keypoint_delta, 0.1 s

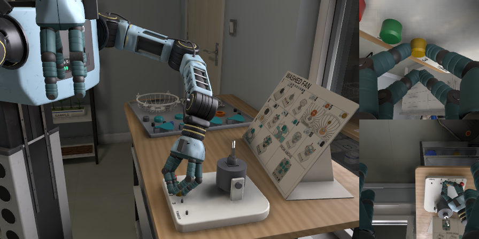R -175 112 486, 0 100 0, -25 0 97, 112, tips 19 -66 131, 19 66 131, -19 66 131, -19 -66 131. L -2 433 671, -28 86 -43, 85 1 -53, 11, tips 18 13 129, 19 -15 130, -19 -4 131, -19 5 131. Base. Camera 483, 0 34 94, 100 -1 0

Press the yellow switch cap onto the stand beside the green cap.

R501500500500500499500501499i500500500 L501499500489499505508499494t501475486i500538473m500539467r500462468
